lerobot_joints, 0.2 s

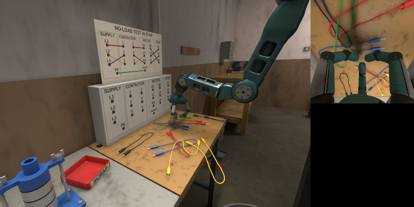R joints 4 11 94 -18 -70 -153, 498 -59 64, -1 0 -100, -86 50 1, 16, tips 0 -18 135, 13 8 135, -14 8 135. Torso joints 715. Base. Camera 147 667 381, 55 -79 -27, -82 -57 -4
{"j1.pos": 3.7, "j2.pos": 10.7, "j3.pos": 94.3, "j4.pos": -17.9, "j5.pos": -69.5, "j6.pos": -152.8, "grip.pos": 11, "thumb_x.pos": 0.0, "thumb_y.pos": -17.9, "thumb_z.pos": 135.2, "index_x.pos": 13.4, "index_y.pos": 7.8, "index_z.pos": 134.7, "middle_x.pos": -13.9, "middle_y.pos": 8.0, "middle_z.pos": 134.6, "t1.pos": 715.5, "forward.pos": 0.0, "left.pos": 0.0, "turn_left.pos": 0.0}

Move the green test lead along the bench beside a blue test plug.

{"j1.pos": -1.1, "j2.pos": 16.6, "j3.pos": 83.1, "j4.pos": -15.4, "j5.pos": -62.9, "j6.pos": -155.7, "grip.pos": 14, "thumb_x.pos": 0.0, "thumb_y.pos": -18.7, "thumb_z.pos": 135.8, "index_x.pos": 16.8, "index_y.pos": 9.0, "index_z.pos": 136.2, "middle_x.pos": -16.2, "middle_y.pos": 9.2, "middle_z.pos": 136.1, "t1.pos": 715.4, "forward.pos": 0.0, "left.pos": 0.0, "turn_left.pos": 0.0}
